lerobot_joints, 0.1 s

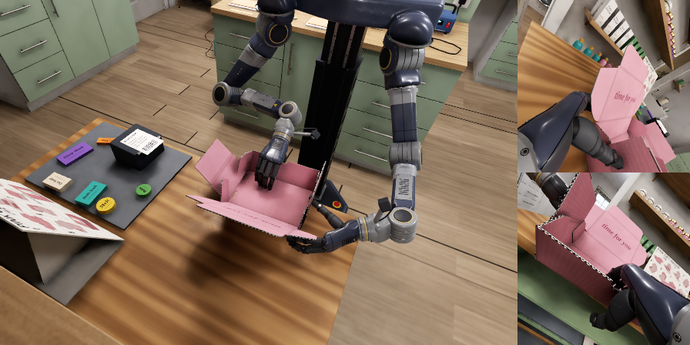R joints 47 32 -113 112 -32 -75 74, 444 -27 859, 46 3 -89, 89 7 46, 58, tips 15 10 124, 21 83 125, 4 84 125, -13 84 122, -27 86 110. L joints 34 43 -36 56 98 -71 11, 600 126 946, -21 -96 -17, -97 18 19, 96, tips 15 13 123, 21 -105 124, 4 -106 125, -12 -107 122, -28 -105 102. Torso joints 565. Base. Camera 1065 196 1609, -62 -27 -73, -44 90 4
{"right_j1.pos": 47.1, "right_j2.pos": 31.5, "right_j3.pos": -113.3, "right_j4.pos": 112.3, "right_j5.pos": -31.9, "right_j6.pos": -75.4, "right_j7.pos": 73.8, "right_grip.pos": 60, "right_thumb_x.pos": 15.4, "right_thumb_y.pos": 10.3, "right_thumb_z.pos": 124.4, "right_index_x.pos": 20.6, "right_index_y.pos": 83.1, "right_index_z.pos": 125.4, "right_middle_x.pos": 3.9, "right_middle_y.pos": 83.6, "right_middle_z.pos": 125.1, "right_ring_x.pos": -12.7, "right_ring_y.pos": 83.6, "right_ring_z.pos": 121.5, "right_little_x.pos": -27.3, "right_little_y.pos": 85.8, "right_little_z.pos": 109.5, "left_j1.pos": 34.4, "left_j2.pos": 43.4, "left_j3.pos": -36.3, "left_j4.pos": 55.8, "left_j5.pos": 97.5, "left_j6.pos": -71.3, "left_j7.pos": 11.0, "left_grip.pos": 100, "left_thumb_x.pos": 15.2, "left_thumb_y.pos": 13.0, "left_thumb_z.pos": 122.7, "left_index_x.pos": 20.9, "left_index_y.pos": -105.1, "left_index_z.pos": 124.1, "left_middle_x.pos": 3.9, "left_middle_y.pos": -106.5, "left_middle_z.pos": 125.1, "left_ring_x.pos": -12.5, "left_ring_y.pos": -106.8, "left_ring_z.pos": 121.8, "left_little_x.pos": -28.5, "left_little_y.pos": -104.5, "left_little_z.pos": 102.1, "t1.pos": 565.3, "forward.pos": 0.0, "left.pos": 0.0, "turn_left.pos": 0.0}

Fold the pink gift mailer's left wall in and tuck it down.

{"right_j1.pos": 45.6, "right_j2.pos": 30.9, "right_j3.pos": -110.1, "right_j4.pos": 111.0, "right_j5.pos": -27.7, "right_j6.pos": -75.7, "right_j7.pos": 71.6, "right_grip.pos": 45, "right_thumb_x.pos": 14.7, "right_thumb_y.pos": 9.8, "right_thumb_z.pos": 124.3, "right_index_x.pos": 20.5, "right_index_y.pos": 83.0, "right_index_z.pos": 125.4, "right_middle_x.pos": 4.8, "right_middle_y.pos": 74.9, "right_middle_z.pos": 126.9, "right_ring_x.pos": -12.7, "right_ring_y.pos": 83.6, "right_ring_z.pos": 121.5, "right_little_x.pos": -27.2, "right_little_y.pos": 85.7, "right_little_z.pos": 109.5, "left_j1.pos": 34.3, "left_j2.pos": 43.2, "left_j3.pos": -36.1, "left_j4.pos": 55.4, "left_j5.pos": 97.9, "left_j6.pos": -71.4, "left_j7.pos": 10.7, "left_grip.pos": 96, "left_thumb_x.pos": 15.2, "left_thumb_y.pos": 3.0, "left_thumb_z.pos": 124.7, "left_index_x.pos": 20.9, "left_index_y.pos": -96.1, "left_index_z.pos": 125.0, "left_middle_x.pos": 3.9, "left_middle_y.pos": -101.5, "left_middle_z.pos": 125.1, "left_ring_x.pos": -12.5, "left_ring_y.pos": -101.8, "left_ring_z.pos": 121.8, "left_little_x.pos": -27.5, "left_little_y.pos": -100.5, "left_little_z.pos": 104.1, "t1.pos": 564.5, "forward.pos": 0.0, "left.pos": -0.1, "turn_left.pos": 0.0}
